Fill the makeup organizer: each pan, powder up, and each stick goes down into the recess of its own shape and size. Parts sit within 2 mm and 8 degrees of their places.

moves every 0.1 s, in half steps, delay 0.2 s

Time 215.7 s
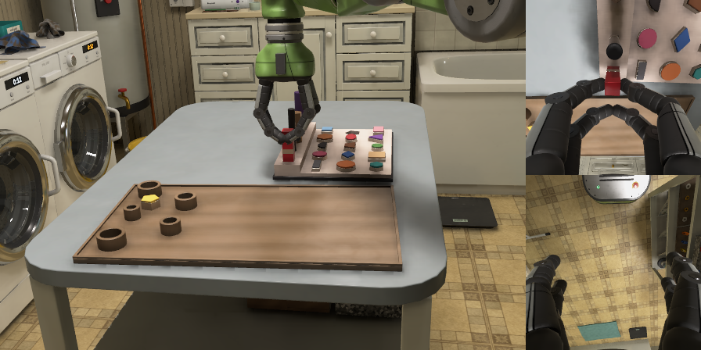C521 R640566445500600500406500533126t518426647i518574647m482574647r482426647e652521371 L506579500498599488598500482013t519513647i518484647m482494643r482505643e540509437

hold
hold
Lt500494498i500509497m500504499r500496499
Lt500499500i500501500m500501500r500499500
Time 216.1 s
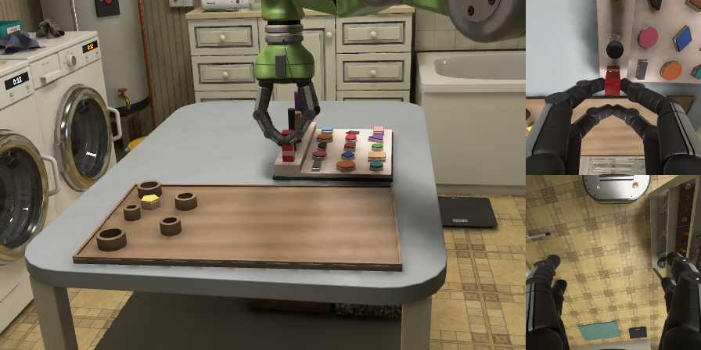C521 R640566445500600500406500533126t518426647i518574647m482574647r482426647e652521371 L506579499498599488598500482013t519513647i518484647m482494643r482505643e540509437

Lt500501500i500499500m500499500r500501500e499506502
Lt500501500i500498500m500499500r500502500
Lt500502500i500498500m500498500
Lt500503500i500498500m500497500r500503500
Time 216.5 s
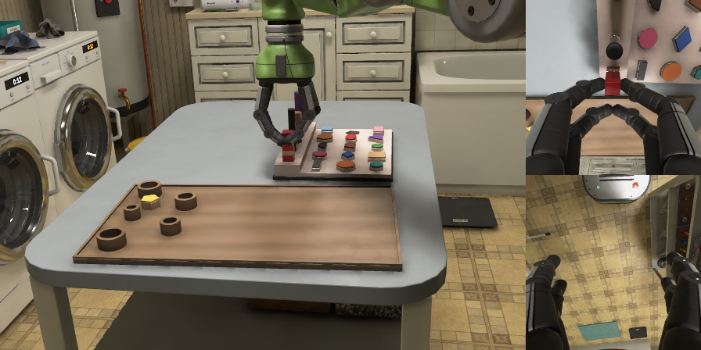C521 R640566445500600500406500533126t518426647i518574647m482574647r482426647e652522371 L506579499498599488598500482015t519514647i518483647m482492644r482506644e540509437

Lt500508500i500493500m500490501r500511501
Lt500508500m500487502r500514502
Lm500488502r500513502
Lm500492501
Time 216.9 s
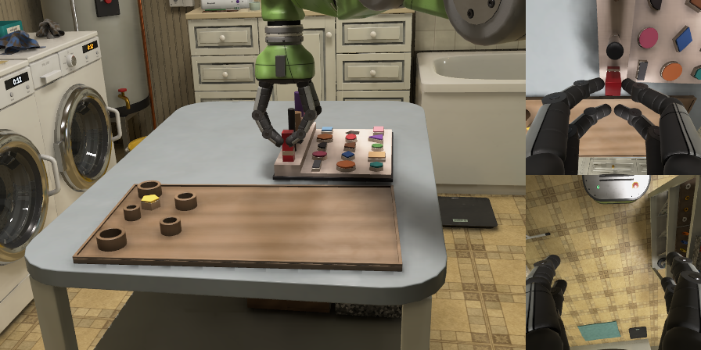C521 R640566445500600500406500533126t518426647i518574647m482574647r482426647e652522371 L506579499498599488598500482023t519519647i518480647m482488644r482511644e540510437

Lr500504501
Lr500502501
Li500500499
Re499498502 Lr500501500e499508502
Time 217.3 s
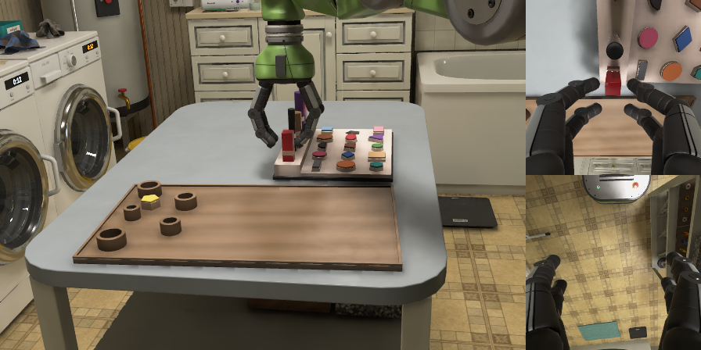C521 R640566445500600500406500533126t518426647i518574647m482574647r482426647e652522371 L506579499498599488598500482033t519524647i518475647m482476646r482523646e540510437

hold
L502496497
L501486498
L498470496500504500500
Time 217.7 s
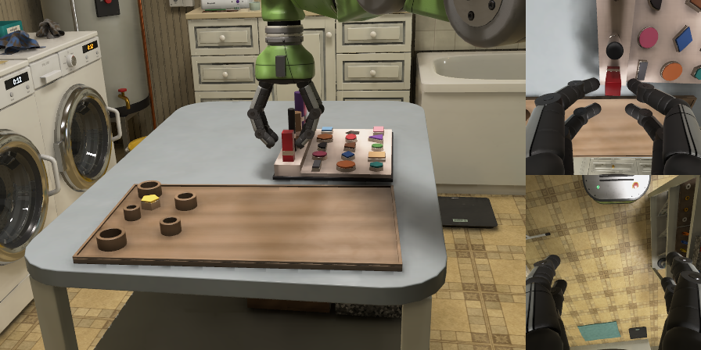C521 R640566445500600500406500533126t518426647i518574647m482574647r482426647e652521371 L506579499498599488598500482033t519524647i518475646m482476646r482525647e540511437

L490452494497520501500
L475442487495542501500
L461442484493562503500
L453454481492576505500
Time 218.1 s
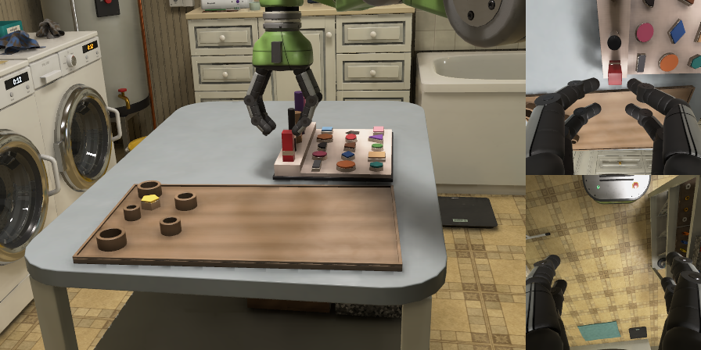C521 R640566445500600500406500533126t518426647i518574647m482574647r482426647e652521371 L504572499496599488596500473033t519524647i518475646m482476646r482525647e540509436

L451468480491582507500
L451482480490586508500
L453490481492586509500
L455496482495586509500
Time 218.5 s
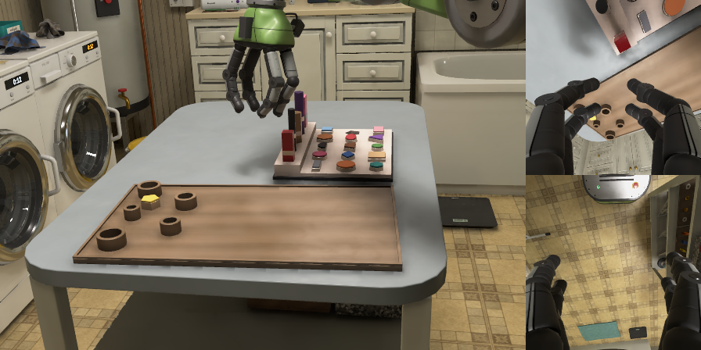C521 R640566445500600500406500533126t518426647i518574647m482574647r482426647e652521371 L494564495486598487568501427033t519524647i518475646m482476646r482525647e539508435

L456498483497586510500
L457502482498586511500
L459504483500586512500
L460506481502586513500
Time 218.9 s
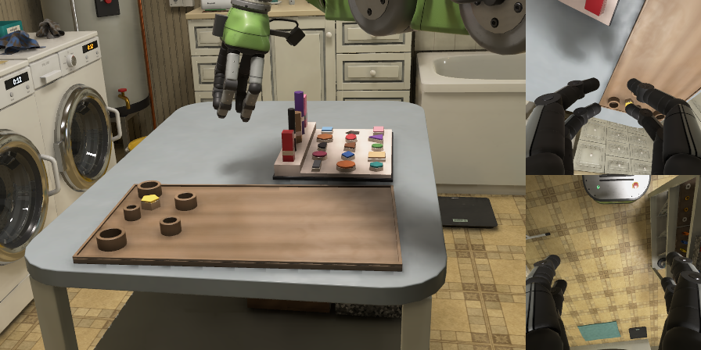C521 R640566445500600500406500533126t518426647i518574647m482574647r482426647e652521371 L485563493475597495521500402033t519524647i518475646m482476646r482525647e539515430

L463508480504588512500
L463508480506588510500
L464508478506588510500
L464508478507586509500
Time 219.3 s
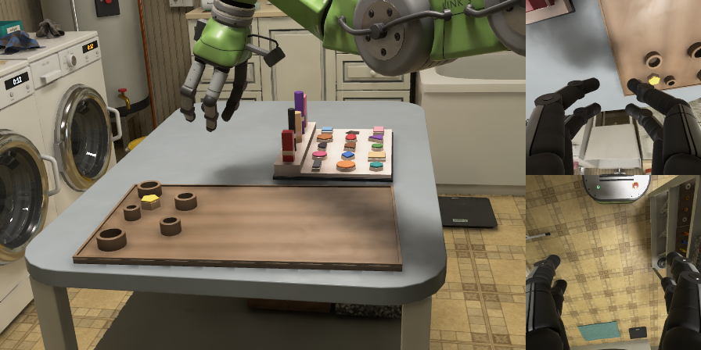C521 R640566445500600500406500533126t518426647i518574647m482574647r482426647e652521371 L476565490471594517453501412033t519524647i518475646m482476646r482525647e539524421

L463510476508586507500
L464512474510586506500
L464514474511586504500
L464518471512586503500
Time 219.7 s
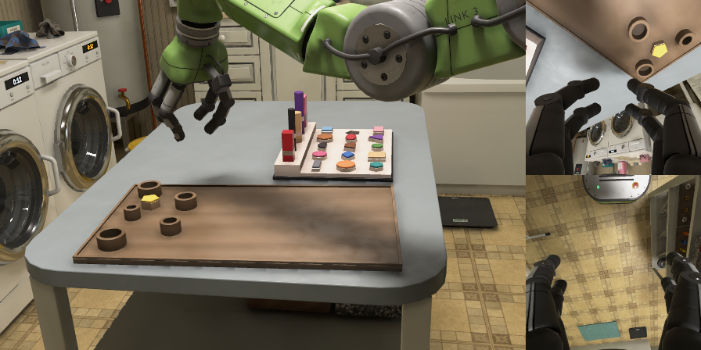C521 R640566445500600500406500533126t518426647i518574647m482574647r482426647e652521371 L469567487480592534414500449033t519524647i518475646m482476646r482525647e536529414

L462524470511586502500
L462532470510586499500
L465536472510580499500
L469538474510570499500
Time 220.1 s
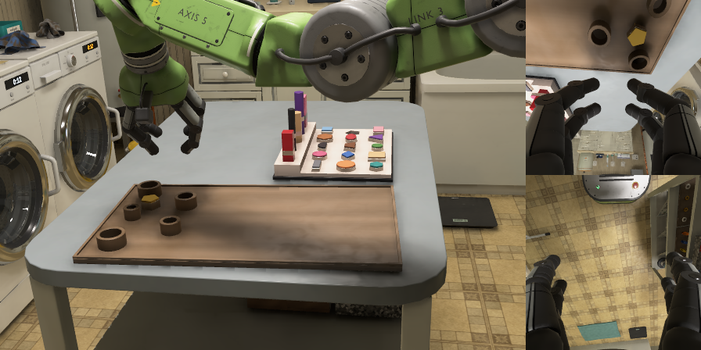C521 R640566445500600500406500533126t518426647i518574647m482574647r482426647e652521371 L461572481508588547401500516033t519524647i518475646m482476646r482525647e524528413

L476538478505556499500
L484532484503538499500
L492522490502522501500
L499510495502510501500
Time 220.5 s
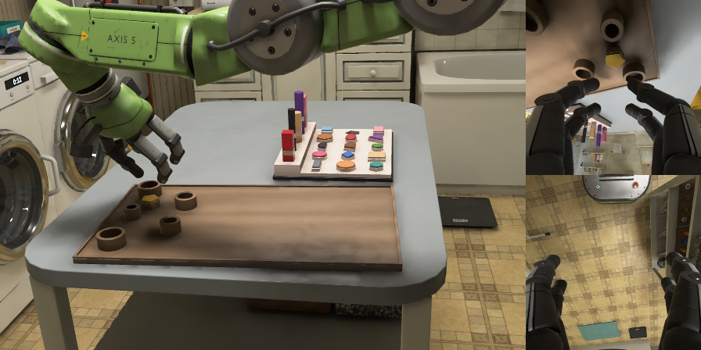C521 R640566445500600500406500533126t518426647i518574647m482574647r482426647e652522371 L455581477532585542419501559033t519524647i518475646m482476646r482525647e507521417

hold
hold
hold
L501508498e497488501
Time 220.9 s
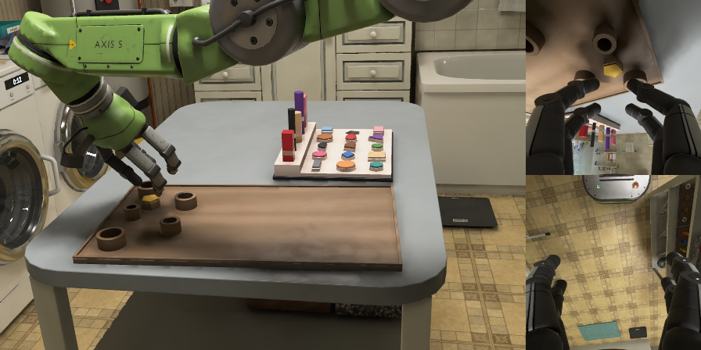C521 R640566445500600500406500533126t518426647i518574647m482574647r482426647e652521371 L455583476535584541424500565033t519524647i518475646m482476646r482525647e502518418

L502518497
L500516496
L502512497
L501508498
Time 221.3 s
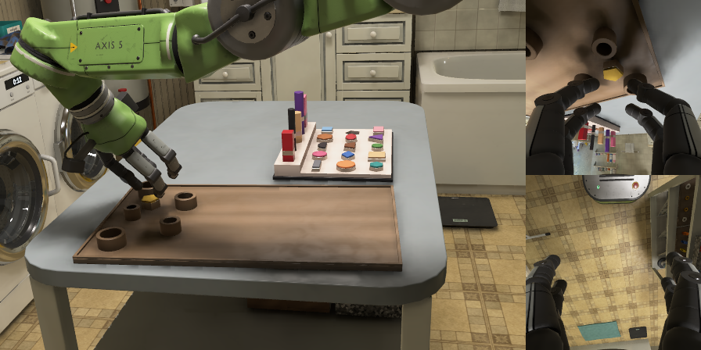C521 R640566445500600500406500533126t518426647i518574647m482574647r482426647e652521371 L455585476535585541424500565033t519524647i518475646m482476646r482525647e502517418

L501510498
L501508498
L502506497
hold
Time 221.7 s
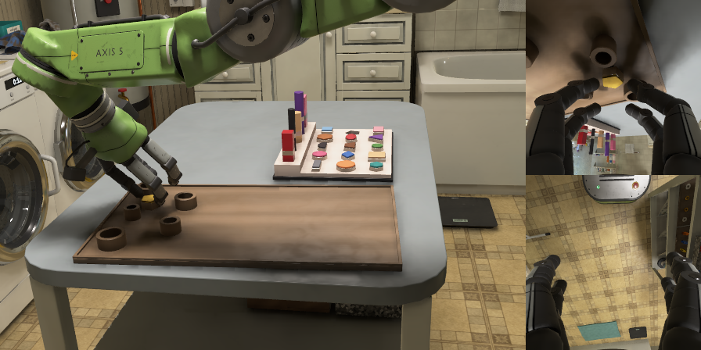C521 R640566445500600500406500533126t518426647i518574647m482574647r482426647e652521371 L455588476535585541424500565033t519524647i518475646m482476646r482525647e502518418

hold
L501498498
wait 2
Lt500496499i500502500m500502500r500497500
Lt500494499i500508500m500507500r500495500
Li500510500m500506500
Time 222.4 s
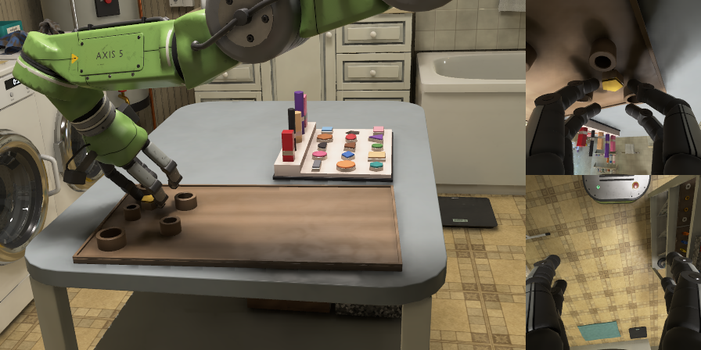C521 R640566445500600500406500533126t518426647i518574647m482574647r482426647e652521371 L454589476534585541424500565033t519524647i518475646m482476646r482525647e501518419

Lt500495500i500504500r500495500
Lt500501500i500498500m500504500r500495500
Lr500495500
Lt500497499i500508498m500503499r500497499
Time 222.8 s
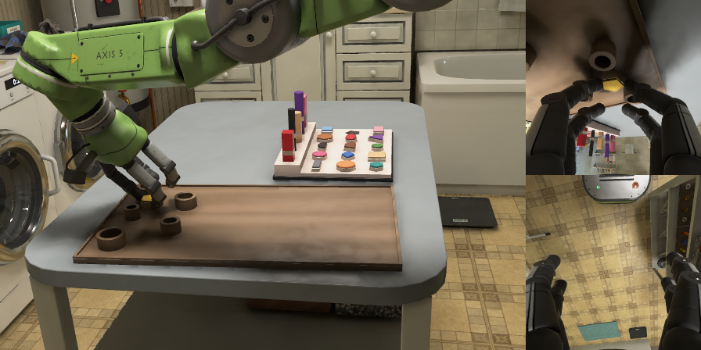C521 R640566445500600500406500533126t518426647i518574647m482574647r482426647e652521371 L454589476534585541424500565024t519520647i518480647m482482646r482519647e501518419

Li500508498
L504494498t500496499
L505478499i500505499
L511460504500498500500
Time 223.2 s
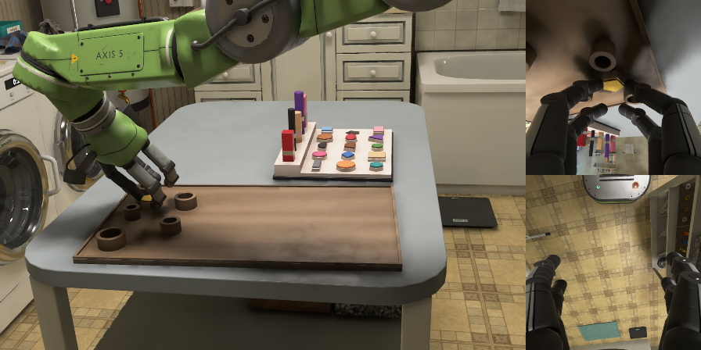C521 R640566445500600500406500533126t518426647i518574647m482574647r482426647e652521371 L454589476534585541424500565024t519520647i518481646m482485645r482515646e501518419

L529436517500494500500t500496499
L553422532500490500500
L572420548500486500500
L586428558501484498500
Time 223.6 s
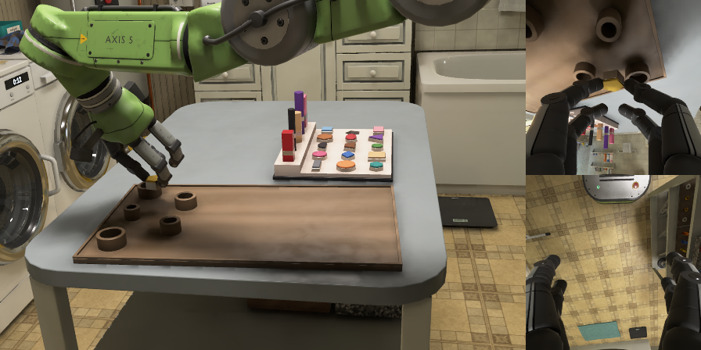C521 R640566445500600500406500533126t518426647i518574647m482574647r482426647e652521371 L458579478533585542421500562023t519520647i518480647m482485645r482515646e505519418

L594438565501482498500
L597446567499484497500
L597454572499486497500
L598462575501488498500
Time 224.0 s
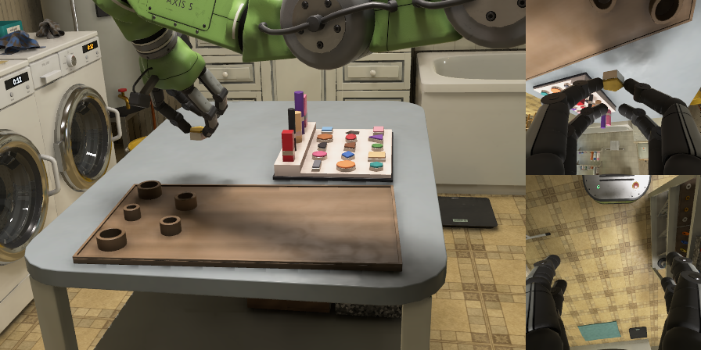C521 R640566445500600500406500533126t518426647i518574647m482574647r482426647e652521371 L476565491526585545414499552023t519520647i518480647m482485645r482515646e520521418

L600474578501490498500
L599484580501492498500
L598492582501492498500
L599502580501490498500
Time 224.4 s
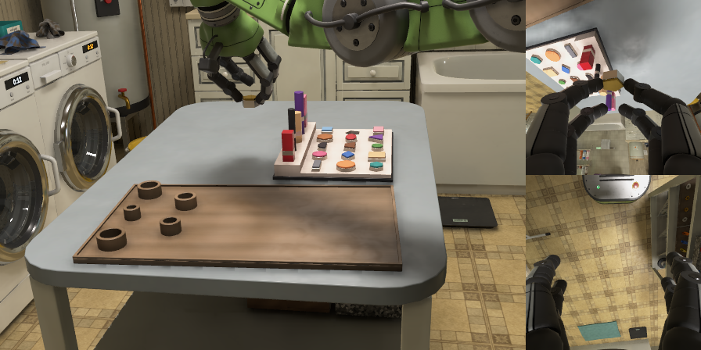C521 R640566445500600500406500533126t518426647i518574647m482574647r482426647e652521371 L493559505523585547411500545023t519520647i518480647m482485645r482515646e531521421

L600508578503486499500
L600514578502484501500
L597524576500484500500
L591536578500484500500
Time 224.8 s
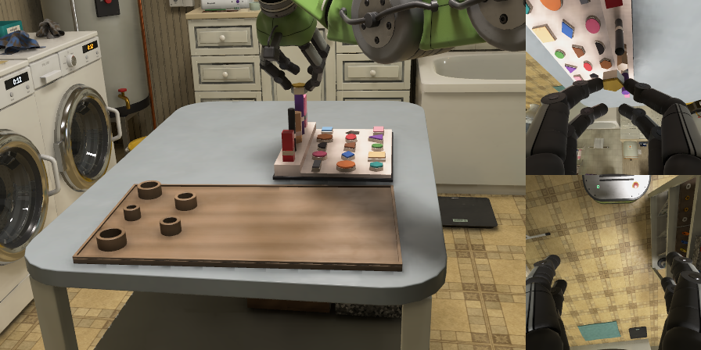C521 R640566445500600500406500533126t518426647i518574647m482574647r482426647e652521371 L516560525519585549407500536023t519520647i518480647m482485645r482515646e540522427

L577556574503482499500
L562572567503482499500
L545576553502486501500
L529570538503490502500
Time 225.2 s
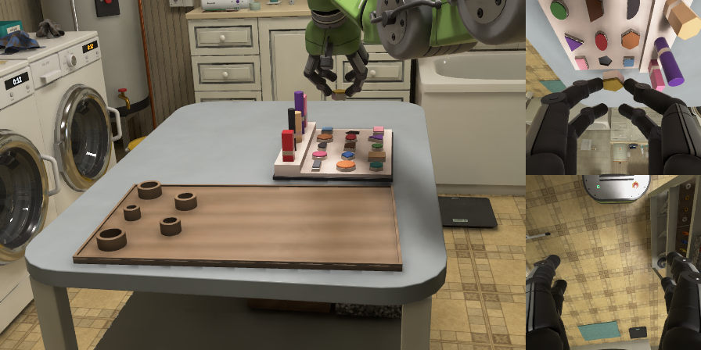C521 R640566445500600500406500533126t518426647i518574647m482574647r482426647e652521370 L533569541514585550403501525023t519520647i518480647m482485645r482515646e547524435

L515556521
L507540509502496501500
L501520503
hold
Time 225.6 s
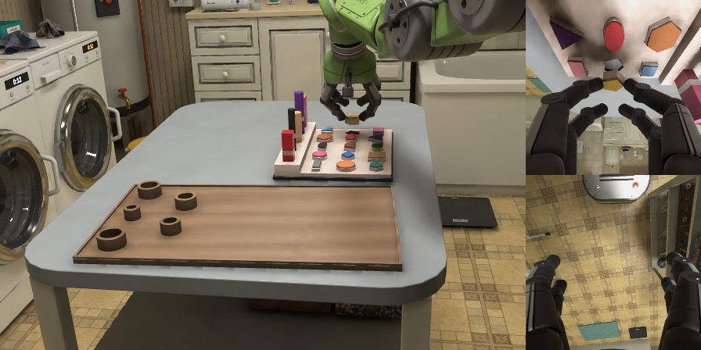C521 R640566445500600500406500533126t518426647i518574647m482574647r482426647e652521370 L539583549510585552402500519023t519520647i518480647m482485645r482515646e550526441

hold
hold
L500504500487498502500e499466530
L499510502475496503500
L501508503478498506500
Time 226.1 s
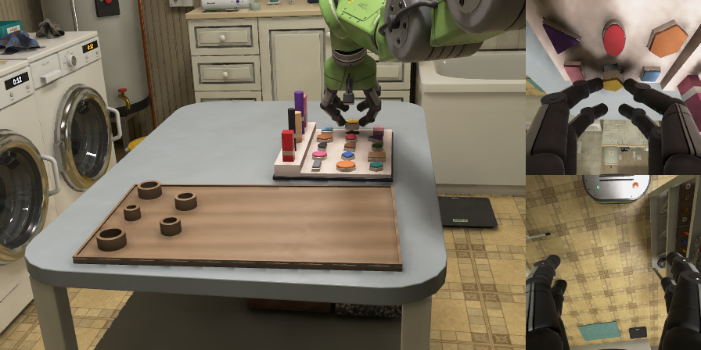C521 R640566445500600500406500533126t518426647i518574647m482574647r482426647e652521370 L539585549510585552402500518023t519520647i518480647m482485645r482515646e550526441

L503510499486500503500
L503502499
L502498501500498500500
L502500497508500498500
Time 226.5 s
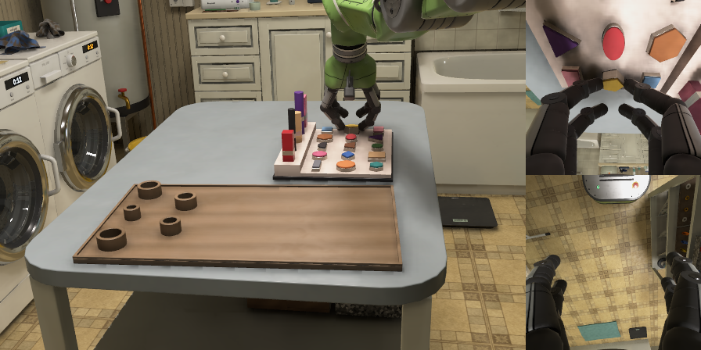C521 R640566445500600500406500533126t518426647i518574647m482574647r482426647e652520370 L539588550507592540401500517023t519520647i518480647m482485645r482515646e549518450

L501500494515500498500
L499500490520500498500
L499498490521500496500
L500498493514500497500
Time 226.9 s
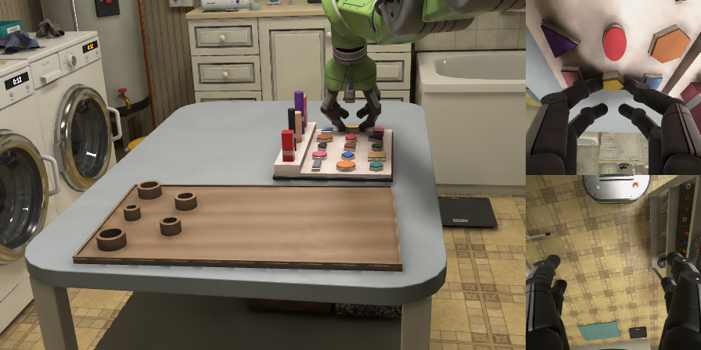C521 R640566445500600500406500533126t518426647i518574647m482574647r482426647e652520370 L539588550508590544401500517023t519520647i518480647m482485645r482515646e550520447

hold
L501500498502500501500
hold
hold
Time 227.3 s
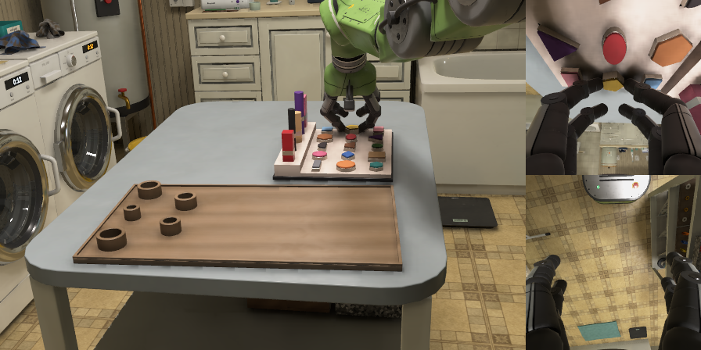C521 R640566444500600500406500533126t518426647i518574647m482574647r482426647e652520370 L539588549509585552401500517023t519520647i518480647m482485645r482515646e550525442

Lt500497499i500504499
Lt500499500i500501500
L501498498t500501500i500499500
Lt500501500i500498500m500498500r500502500
Lt500502500i500498500m500497500r500503500
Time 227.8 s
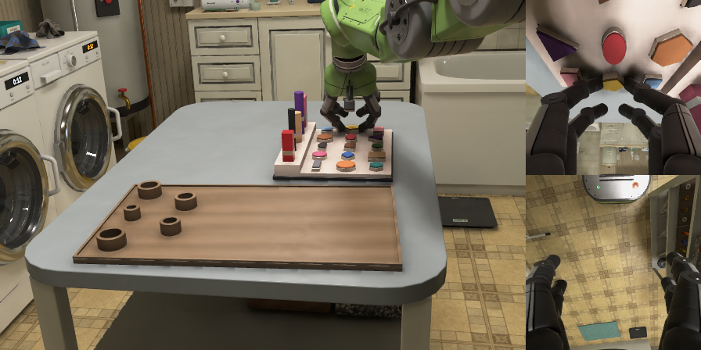C521 R640566445500600500406500533126t518426647i518574647m482574647r482426647e652520370 L539588549509585552401500517024t519520647i518480647m482485645r482515646e550525441

Lt500503500i500497500m500496500r500504500
Lt500504500i500496500m500496500r500504500
Lt500504500i500496500
Lt500503500i500496500
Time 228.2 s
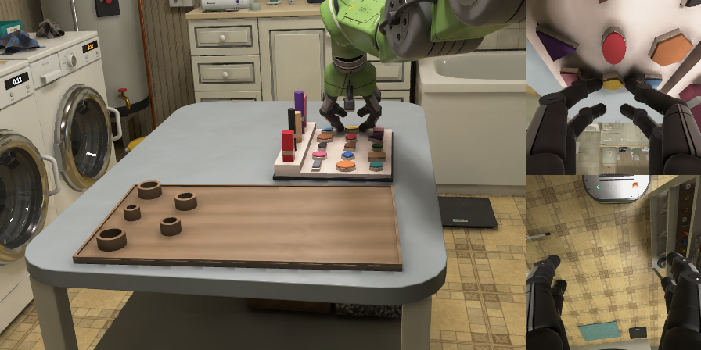C521 R640566445500600500406500533126t518426647i518574647m482574647r482426647e652520370 L539588549509585552401500517027t519522647i518479647m482483645r482518646e550525442

hold
hold
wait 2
Li500499501
L502494497t500499500
